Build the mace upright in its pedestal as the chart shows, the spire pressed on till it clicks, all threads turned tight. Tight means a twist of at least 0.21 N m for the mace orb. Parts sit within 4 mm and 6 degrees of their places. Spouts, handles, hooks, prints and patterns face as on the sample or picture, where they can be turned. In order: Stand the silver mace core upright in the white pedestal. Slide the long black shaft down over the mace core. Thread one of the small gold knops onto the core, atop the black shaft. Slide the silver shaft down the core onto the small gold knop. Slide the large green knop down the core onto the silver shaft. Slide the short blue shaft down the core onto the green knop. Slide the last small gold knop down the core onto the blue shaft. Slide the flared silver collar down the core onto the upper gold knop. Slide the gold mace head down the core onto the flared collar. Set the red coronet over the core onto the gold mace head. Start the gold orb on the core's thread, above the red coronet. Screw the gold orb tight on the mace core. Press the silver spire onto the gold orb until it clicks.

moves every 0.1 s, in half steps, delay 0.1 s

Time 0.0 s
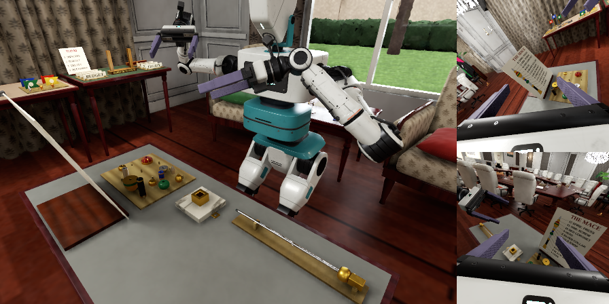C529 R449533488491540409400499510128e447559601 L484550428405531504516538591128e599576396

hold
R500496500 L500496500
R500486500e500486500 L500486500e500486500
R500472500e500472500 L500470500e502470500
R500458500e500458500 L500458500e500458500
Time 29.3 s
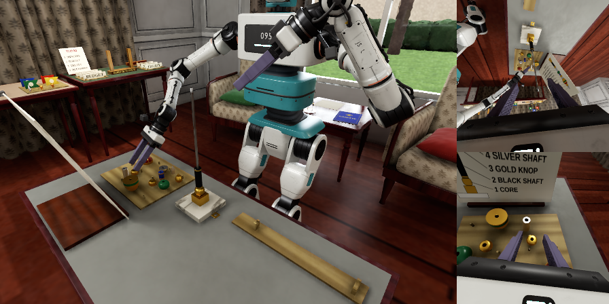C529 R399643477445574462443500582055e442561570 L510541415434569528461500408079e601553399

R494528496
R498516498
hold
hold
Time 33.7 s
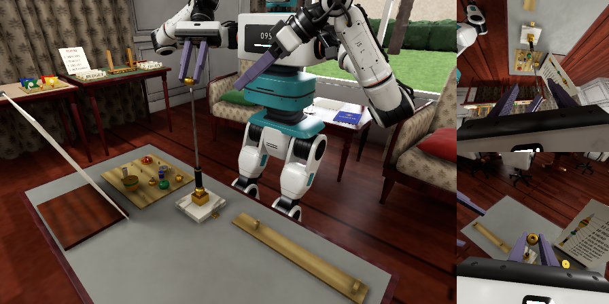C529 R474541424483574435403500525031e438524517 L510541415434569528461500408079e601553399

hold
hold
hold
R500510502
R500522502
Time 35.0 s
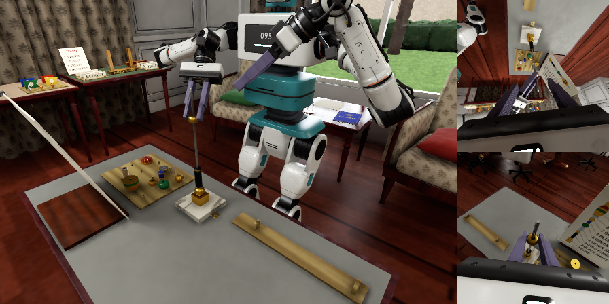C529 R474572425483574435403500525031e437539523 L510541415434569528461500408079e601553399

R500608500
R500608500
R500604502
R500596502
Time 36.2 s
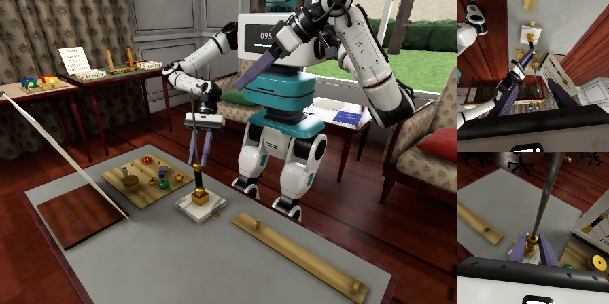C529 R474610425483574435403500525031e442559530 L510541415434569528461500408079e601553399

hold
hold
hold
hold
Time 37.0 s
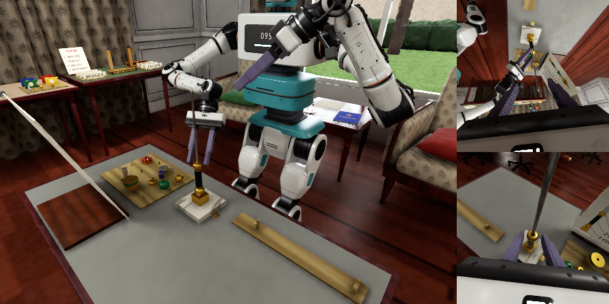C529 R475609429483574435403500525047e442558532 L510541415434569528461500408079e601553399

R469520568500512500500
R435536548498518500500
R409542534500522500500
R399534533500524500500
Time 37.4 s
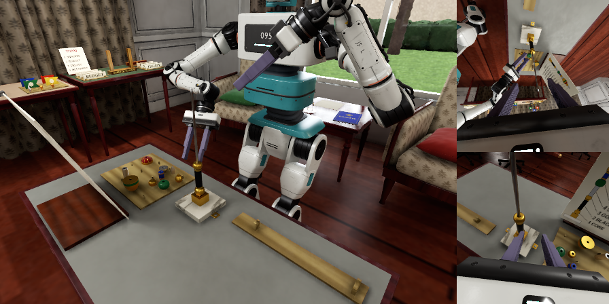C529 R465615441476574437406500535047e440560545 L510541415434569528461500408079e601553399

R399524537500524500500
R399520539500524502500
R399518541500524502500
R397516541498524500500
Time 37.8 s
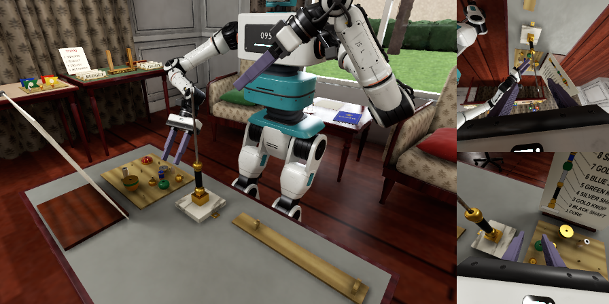C529 R443620449465574442414500551047e438558555 L510541415434569528461500408079e601553399

R397516541498524500500
R399516541500524502500
R399516541500524502500
R399518541500524500500
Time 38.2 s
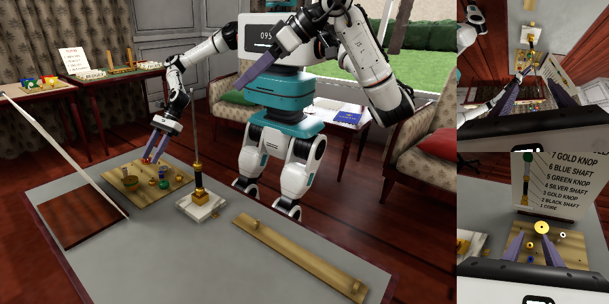C529 R421624458455573449425500566047e438555563 L510541415434569528461500408079e601553399

R399520539500524500500
R403522537500522500500
R424526529500516502500
R453532515500510502500
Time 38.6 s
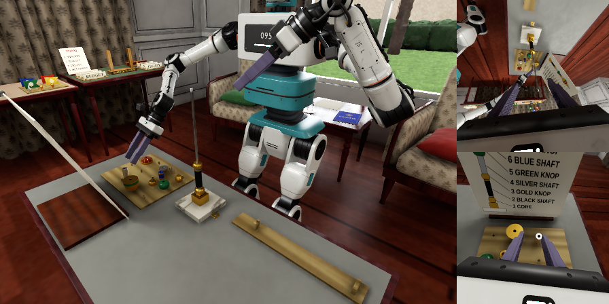C529 R399629466447573457437500578047e438554566 L510541415434569528461500408079e602553399

R478528502
hold
R500504500
hold
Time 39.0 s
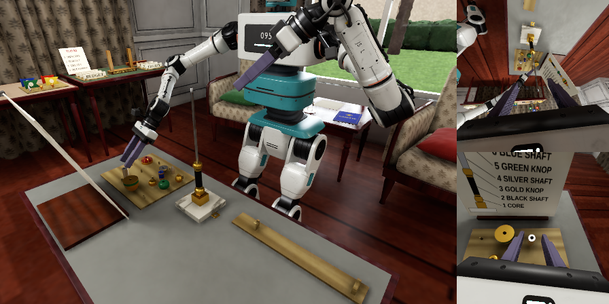C529 R395633467446573458439500579047e438555565 L510541415434569528461500408079e601553399

hold
R498512498
R496526494
R492540493
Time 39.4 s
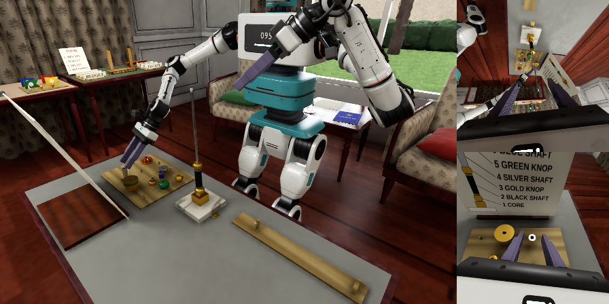C529 R395634467446573458439500579047e438556564 L510541415434569528461500408079e601553399

R490546493
R492540493
R496528496
R498514498
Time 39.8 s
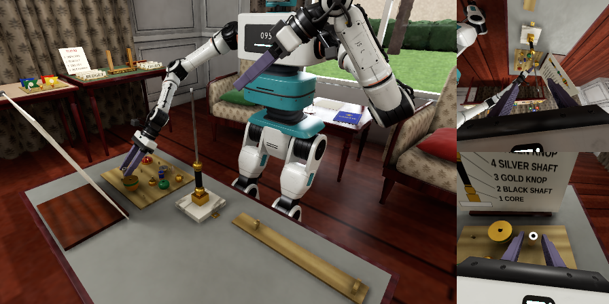C529 R393644465446573458439500579047e440560560 L510541415434569528461500408079e601553399

hold
hold
R500500500500502500460
R500500500500502500460
R500500500500500500460
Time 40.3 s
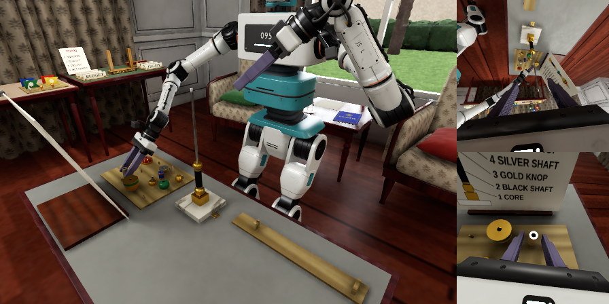C529 R393645465445573459439500579047e441561559 L510541415434569528461500408079e601553399

R500500500500500500460
hold
hold
R500496500
R500480498
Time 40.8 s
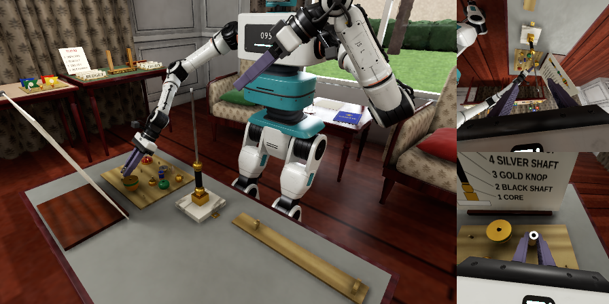C529 R393645465445573459440500580021e441561559 L510541415434569528461500408079e601553399

R500458498
R506432496500496500500
R517412491500494500500
R529404484500492500500
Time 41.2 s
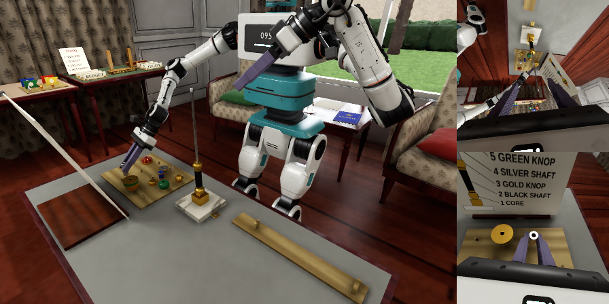C529 R393636465446573458439500579021e439557562 L510541415434569528461500408079e601553399

R544406477500488500500
R552410472500484500500
R556412468500482498500
R558414468500482498500
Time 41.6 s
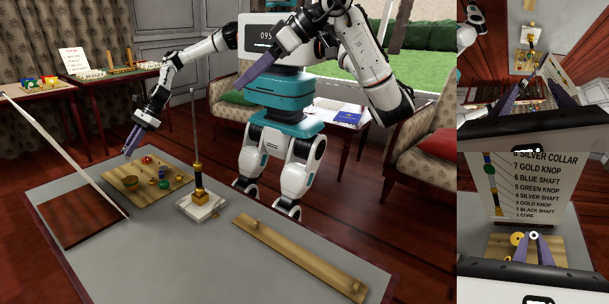C529 R401618461449573455433500575021e436549565 L510541415434569528461500408079e601553399

R560416468500484500500
R558416468500484500500
R558414468500482500500
R560414468500482500500
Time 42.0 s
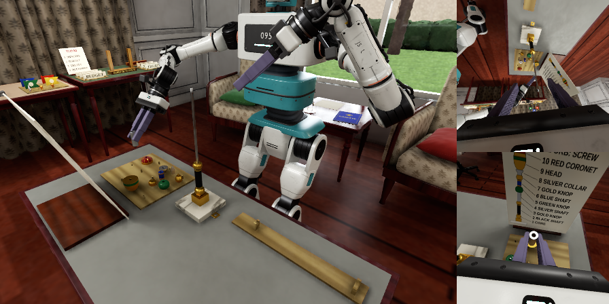C529 R415597454456573448424500564021e433544563 L510541415434569528461500408079e601553399

R560416468500482500500
R558414468500484500500
R558414470500484500500
R558414470500482500500
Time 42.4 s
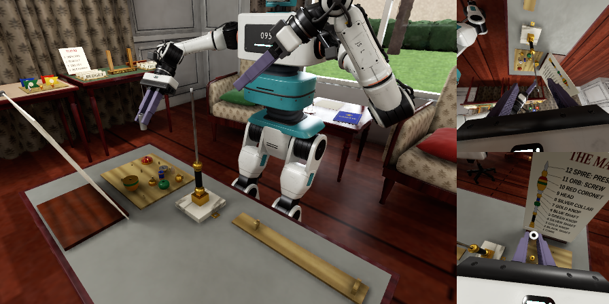C529 R426581448462573443417499555021e431538557 L510541415434569528461500408079e601553399

R560416468500482498500e493462459
R560416468498482498500
R558416470500484500500
R558414470500484500500
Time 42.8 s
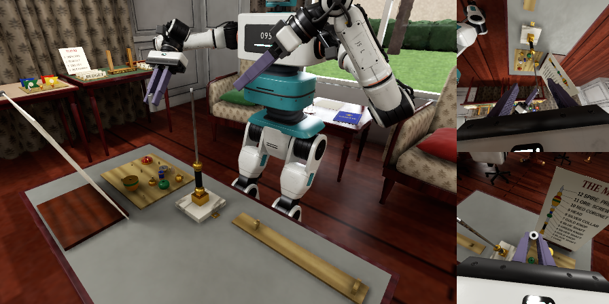C529 R441560440471573438409500542021e430531548 L510541415434569528461500408079e601553399

R560414470500482500500
R566422469500482500500
R571432465498486500500
R579458459498490500500
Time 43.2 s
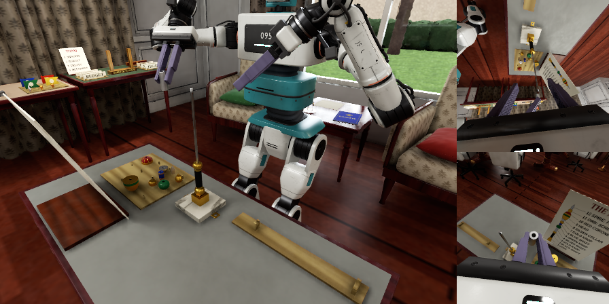C529 R454542434479573435405500530021e431522536 L510541415434569528461500408079e601553399

R583484458500494500500
R569500465
R548506475
R523506490
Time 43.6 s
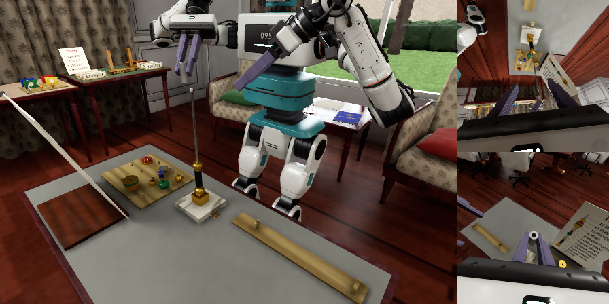C529 R469536426482573434403500526021e436517521 L510541415434569528461500408079e601553399

hold
R500500500
hold
hold
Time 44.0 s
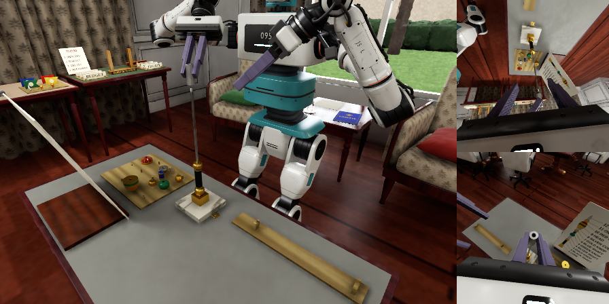C529 R474537424483573434403500526021e437517519 L510541415434569528461500408079e601553399

hold
R500510502
R500520502
R500530500
R500536500
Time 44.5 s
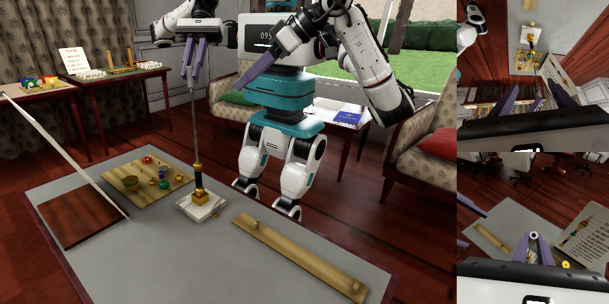C529 R474539424482573434403500526021e437518519 L510541415434569528461500408079e601553399

R500558500
R498580500
R500596500
R500602502
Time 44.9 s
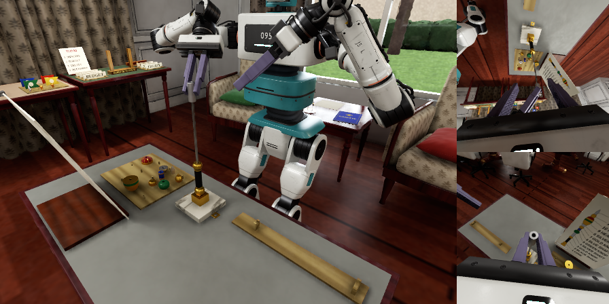C529 R474552424482573434403500526021e436525521 L510541415434569528461500408079e601553399

R500604502
R500604500
R500604500
R500602500
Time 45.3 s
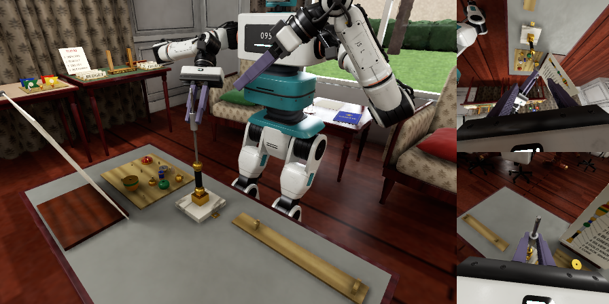C529 R474575424483573434403500525021e436537524 L510541415434569528461500408079e601553399

R500598500
R500588500
R500566502
R502540502
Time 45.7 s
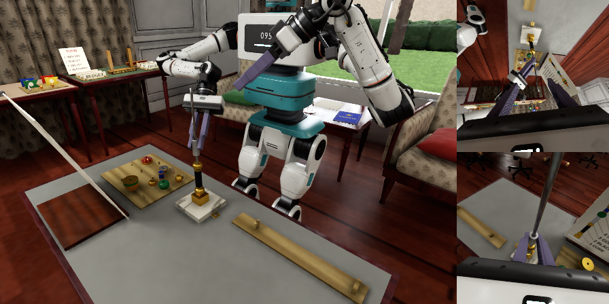C529 R474596424482573434403500526021e438548527 L510541415434569528461500408079e601553399

R500518500
hold
R500500500
hold
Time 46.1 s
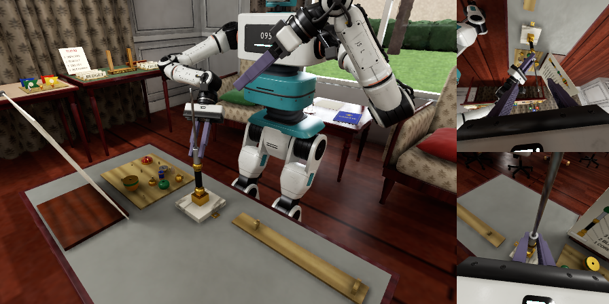C529 R474601424483573434403500525021e439550528 L510541415434569528461500408079e601553399

R500500500500500500540
R500500500500500500540
R500500500500500500540
R500500500500500500540
R500500500500500500531
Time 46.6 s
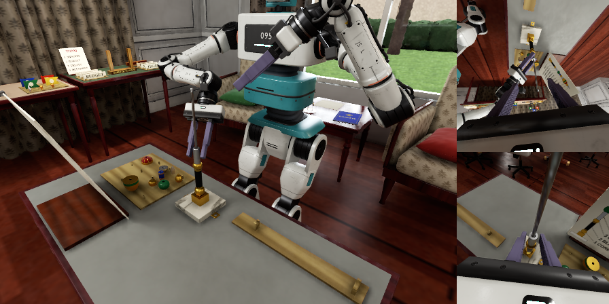C529 R474601424483573434403500525046e439550528 L510541415434569528461500408079e601553399

hold
hold
hold
hold
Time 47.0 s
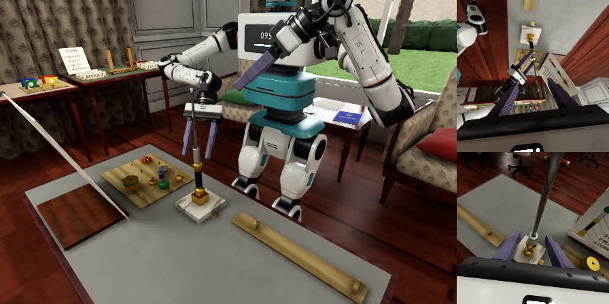C529 R474601424483573434403500525067e439550528 L510541415434569528461500408079e601553399

hold
R500498504
R505496518
R507496537
R502502556500508500500
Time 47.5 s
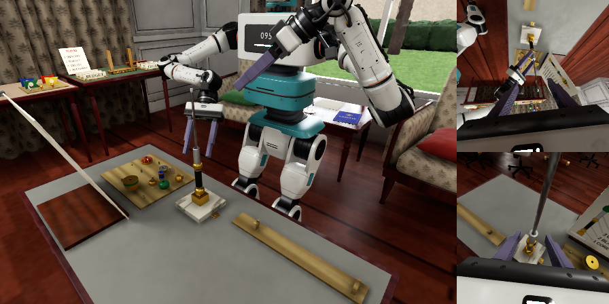C529 R475601427483573434403500525067e439550529 L510541415434569528461500408079e601553399

R491512568500518500500
R474526552500528498500
R458536529502534498500
R453542517502536500500
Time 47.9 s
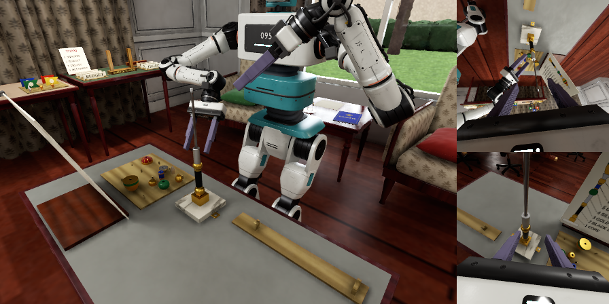C529 R471604439473573437408501540067e438553536 L510541415434569528461500408079e601553399

R453544515502536500500
R453544519502536500500
R451540519500538500500
R453542519500536500500
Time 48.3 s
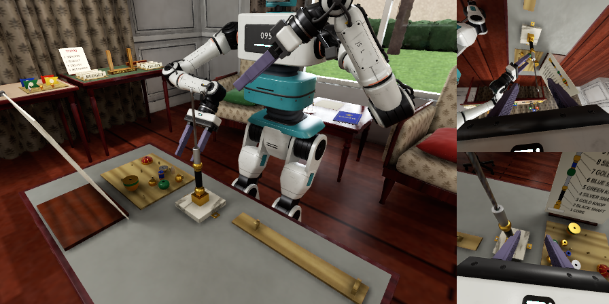C529 R460614442458574448423501563067e441559536 L510541415434569528461500408079e601553399

R455542519502536500500
R455540519502536500500
R455540519500536498500
R454542521500536498500
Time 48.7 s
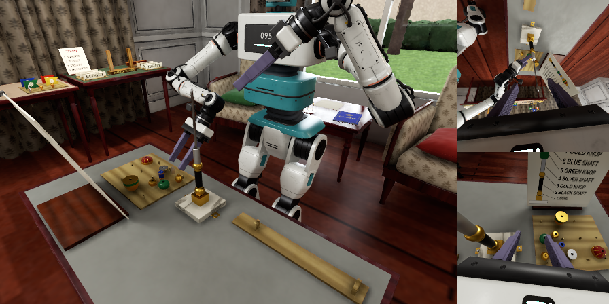C529 R450623446445574462443500582067e445564534 L510541415434569528461500408079e601553399

R457544519502536500500
R455544519502536500500
R459546517500532500500
R469546512500522500500
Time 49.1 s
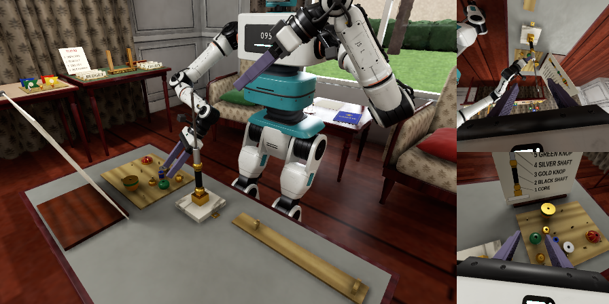C529 R440632450438575478467500594067e449569532 L510541415434569528461500408079e601553399

R482540505500510500500
R490522499
hold
hold
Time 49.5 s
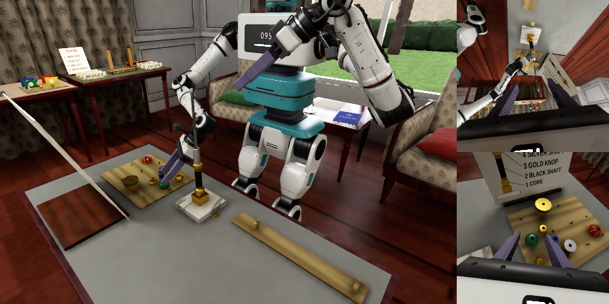C529 R437639451436575483474500597067e451571530 L510541415434569528461500408079e601553399

hold
R494518498
R490536497
R490542497
R490534497
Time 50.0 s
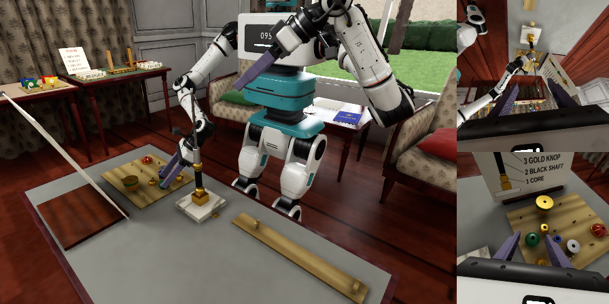C529 R435644451436575483474500597067e452572530 L510541415434569528461500408079e601553399

R494520498
hold
hold
hold
R500500502500500500460
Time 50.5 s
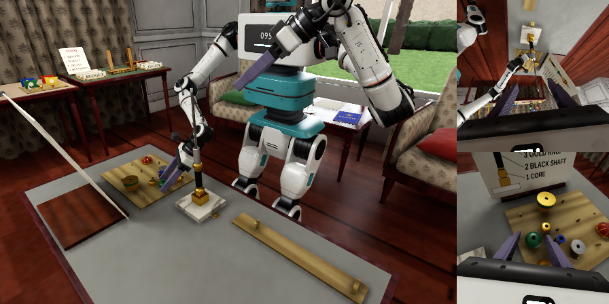C529 R434648450436575483474500597067e454573529 L510541415434569528461500408079e601553399

R500500500500500500460
R500500500500500500460
hold
R500500500500500500460
R500500500500500500490
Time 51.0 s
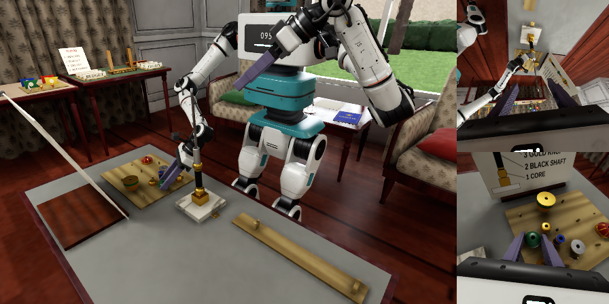C529 R434648451436575483474500596044e454573530 L510541415434569528461500408079e601553399

R500490500500500500490
R500470500500500500490
R500442498500498500500
R502414496500494500500
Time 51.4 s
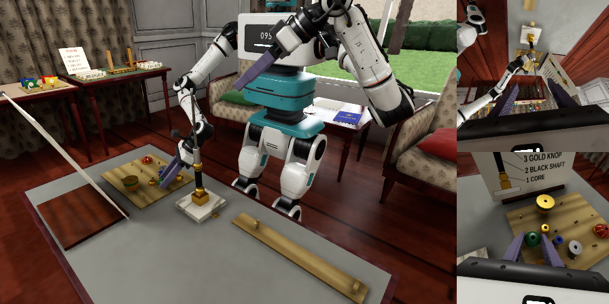C529 R434644451437575482473500596043e453573530 L510541415434569528461500408079e601553399

R509396491500488500500
R515392487502480500500
R519392483502472500500
R521394481500468500500
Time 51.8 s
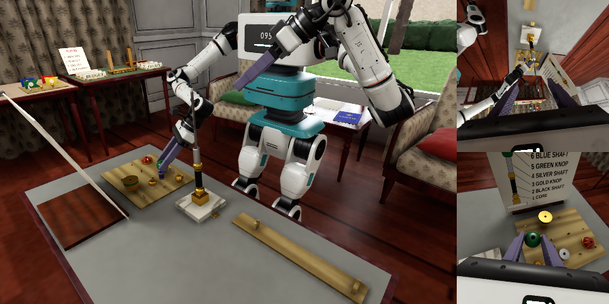C529 R437621448439575475462500592043e446565532 L510541415434569528461500408079e601553399

R523394482500468500500
R523394482500468500500
R525394480500466500500
R525394480500466500500
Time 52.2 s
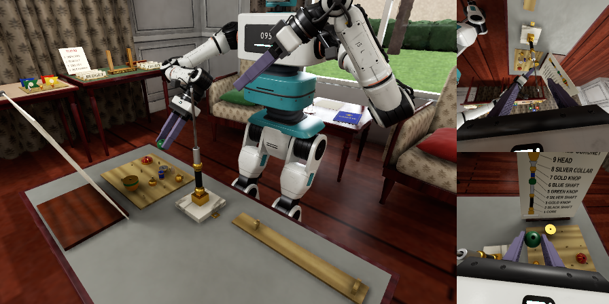C529 R442598445447575461440500580043e439555535 L510541415434569528461500408079e601553399

R525394480500466500500
R525394480500466500500
R525394482500466500500
R525392482500466500500
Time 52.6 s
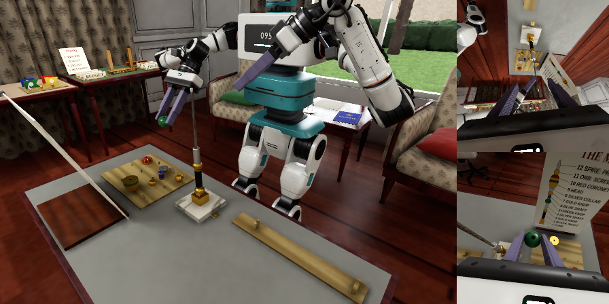C529 R448575440459575449422500562043e435544535 L510541415434569528461500408079e601553399

R527392482500466500500
R527394482500468500500
R533398480498468500500
R542404475498468500500
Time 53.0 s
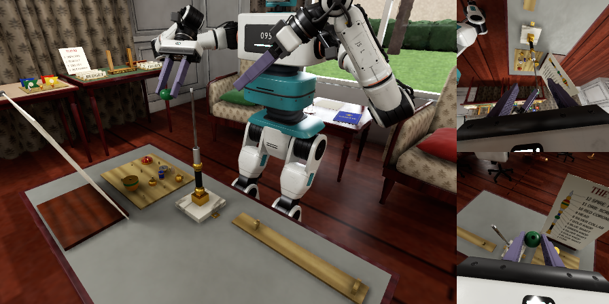C529 R454552437473576440409500541043e432532534 L510541415434569528461500408079e601553399

R559428464500474500500
R576466451500486500500
R576494451500494500500
R557506464
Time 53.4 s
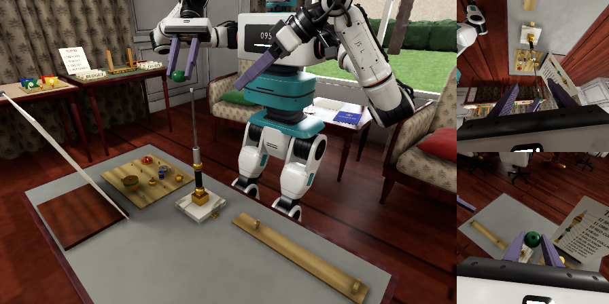C529 R468540428483576437403500526043e435524523 L510541415434569528461500408079e601553399

R533506480
hold
R502500498
hold
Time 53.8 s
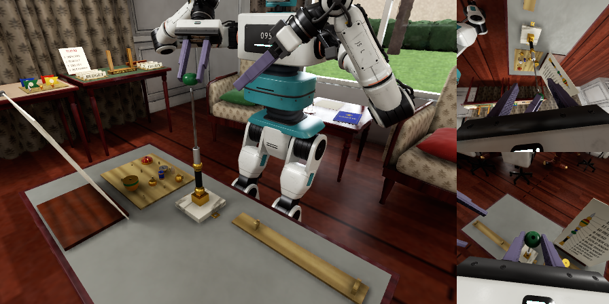C529 R474541424483576437403500525043e439523516 L510541415434569528461500408079e601553399

hold
hold
R500510500
R500520502
R500528502
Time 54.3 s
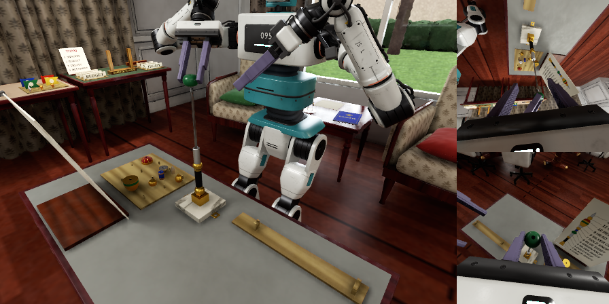C529 R474542424483576437403500525043e439523516 L510541415434569528461500408079e601553399

R500534500
R500554500
R500574500
R500590500
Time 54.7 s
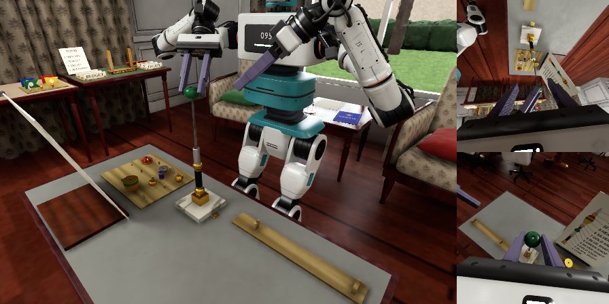C529 R474552424483576437403500525043e438528517 L510541415434569528461500408079e601553399

R498598500
R500600500
R500600500
R500594502
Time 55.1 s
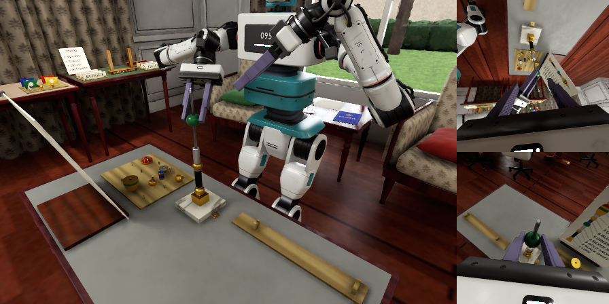C529 R474573424483576437403500525043e438539522 L510541415434569528461500408079e601553399

R500584502
R500562500
R500540500
R500518500
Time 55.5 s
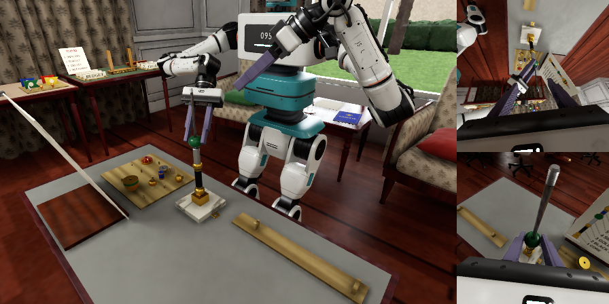C529 R474589424483575437403500525043e439548526 L510541415434569528461500408079e601553399

hold
hold
R500500500500500500516
hold
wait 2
